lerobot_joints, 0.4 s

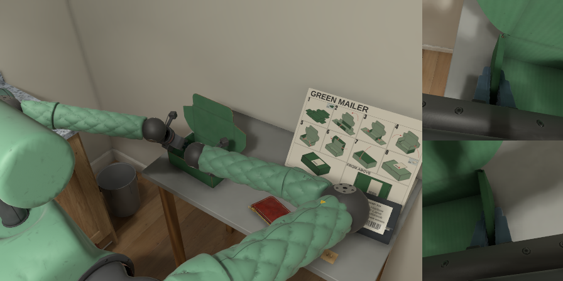R joints 79 18 -100 106 36 -85 99, 763 112 32, 64 -5 -77, -7 -100 1, 8. L joints 73 64 -93 116 37 -55 66, 784 331 32, 64 -5 -77, -7 -100 1, 9. Torso joints 690. Base. Camera -44 -540 1007, 58 52 -63, 62 -78 -7
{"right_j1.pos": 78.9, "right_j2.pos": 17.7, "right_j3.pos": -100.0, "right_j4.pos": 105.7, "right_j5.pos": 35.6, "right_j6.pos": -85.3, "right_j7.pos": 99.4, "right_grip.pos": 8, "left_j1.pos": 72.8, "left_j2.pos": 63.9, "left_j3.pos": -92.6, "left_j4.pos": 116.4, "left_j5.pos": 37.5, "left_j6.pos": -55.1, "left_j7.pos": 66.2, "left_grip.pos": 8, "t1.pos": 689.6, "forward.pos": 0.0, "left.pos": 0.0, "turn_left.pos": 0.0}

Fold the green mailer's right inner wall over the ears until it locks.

{"right_j1.pos": 78.7, "right_j2.pos": 17.8, "right_j3.pos": -99.9, "right_j4.pos": 105.6, "right_j5.pos": 35.4, "right_j6.pos": -85.0, "right_j7.pos": 99.6, "right_grip.pos": 4, "left_j1.pos": 72.7, "left_j2.pos": 63.8, "left_j3.pos": -92.7, "left_j4.pos": 116.4, "left_j5.pos": 37.1, "left_j6.pos": -55.3, "left_j7.pos": 66.3, "left_grip.pos": 0, "t1.pos": 689.4, "forward.pos": 0.0, "left.pos": 0.0, "turn_left.pos": 0.0}
